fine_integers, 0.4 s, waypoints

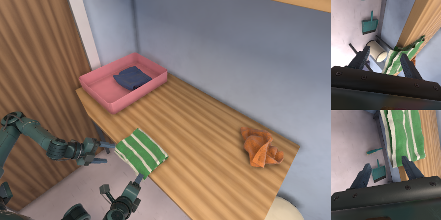R 451 -73 753, 67 42 -61, 67 0 74, 73. L 452 125 753, 70 -31 -65, 68 -1 73, 73. Base. Camera 330 -340 1475, 50 47 -72, 70 -72 2
45075,-7316,75336,16480,19967,12088,7309,45152,12496,75312,17546,15170,4617,7342,0,0,0

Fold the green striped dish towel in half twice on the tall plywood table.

46495,-7289,75970,14736,19012,13423,7808,46284,12415,75942,16601,13698,5663,7782,19,0,0
